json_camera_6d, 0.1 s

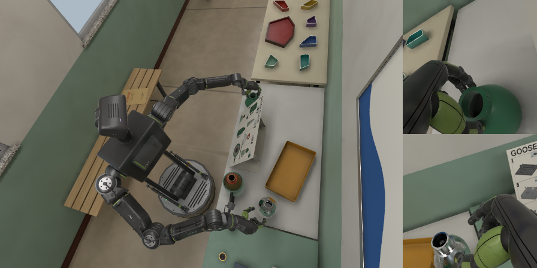R 259 367 950, 68 -20 71, 66 60 -46, 32, tips 15 14 124, 15 79 125, 6 43 74, -10 40 66, -21 39 60. L 366 -272 1473, 21 45 87, -96 27 9, 49, tips 14 -12 124, 24 -76 125, 6 -77 125, -10 -43 56, -22 -42 51. Base. Camera 1327, -21 -44 -87
{"right": {"position": [0.259, 0.367, 0.950], "rotation": [0.334, -0.777, -0.534, 0.658, 0.598, -0.458], "gripper": 0.032, "thumb": [0.015, 0.014, 0.124], "index": [0.015, 0.079, 0.125], "middle": [0.006, 0.043, 0.074], "ring": [-0.010, 0.040, 0.066], "little": [-0.021, 0.039, 0.060]}, "left": {"position": [0.366, -0.272, 1.473], "rotation": [0.192, 0.851, -0.488, -0.959, 0.270, 0.092], "gripper": 0.049, "thumb": [0.014, -0.012, 0.124], "index": [0.024, -0.076, 0.125], "middle": [0.006, -0.077, 0.125], "ring": [-0.010, -0.043, 0.056], "little": [-0.022, -0.042, 0.051]}, "base": [0.000, 0.000, 0.000]}

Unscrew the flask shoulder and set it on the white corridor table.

{"right": {"position": [0.258, 0.368, 0.950], "rotation": [0.334, -0.776, -0.535, 0.658, 0.598, -0.458], "gripper": 0.032, "thumb": [0.015, 0.014, 0.124], "index": [0.015, 0.080, 0.125], "middle": [0.006, 0.043, 0.074], "ring": [-0.010, 0.040, 0.067], "little": [-0.021, 0.039, 0.060]}, "left": {"position": [0.368, -0.268, 1.479], "rotation": [0.193, 0.852, -0.487, -0.958, 0.271, 0.093], "gripper": 0.034, "thumb": [0.017, -0.045, 0.117], "index": [0.022, -0.059, 0.122], "middle": [0.005, -0.060, 0.120], "ring": [-0.010, -0.043, 0.056], "little": [-0.021, -0.041, 0.051]}, "base": [0.000, 0.000, 0.000]}
